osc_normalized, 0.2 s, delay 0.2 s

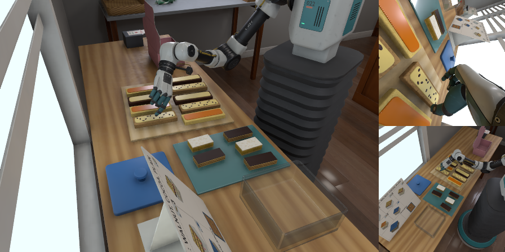R 559 -323 76, 51 -26 -82, 46 89 0, 45, tips 15 6 125, 15 87 125, 6 44 74, -10 40 66, -21 39 60. Base. Camera 1083 392 647, -56 -57 -60, -71 71 -1

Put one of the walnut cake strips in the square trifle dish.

[0.004, 0.000, -0.060, 0.000, 0.000, 0.000, 0.07, 0.000, 0.000, 0.000, 0.000, 0.000, 0.000, 0.000, 0.000, 0.000, 0.000, 0.000, 0.000, 0.000, 0.000, 0.000, 0.000, 0.000, 0.000]
